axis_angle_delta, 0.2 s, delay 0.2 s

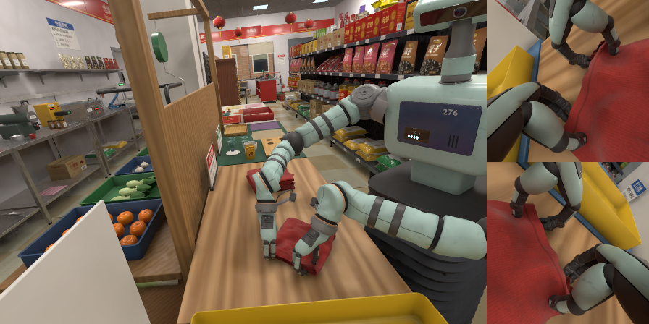R 575 -122 835, -6 -9 -99, 61 78 -11, 27, tips 13 16 104, 18 55 106, 4 56 105. L 525 -28 835, -11 0 -99, -99 1 11, 27, tips 13 -17 104, 17 -58 105, 3 -56 105. Base. Camera 842 330 1333, -39 -84 -37, -89 45 -10

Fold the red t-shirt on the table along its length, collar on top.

right position: -0.2 -0.5 -0.2; rotation: -0.80 0.60 0.01 2.6; gripper: 1.3; thumb: 0.0 0.6 0.0; index: 0.0 -1.0 -0.1; middle: 0.0 -0.8 0.0
left position: -0.4 0.0 -0.2; rotation: 0.02 1.00 0.00 2.4; gripper: 1.5; thumb: 0.0 -0.6 0.0; index: 0.0 0.6 0.0; middle: 0.0 0.8 0.0
base: 0.0 0.0 0.0
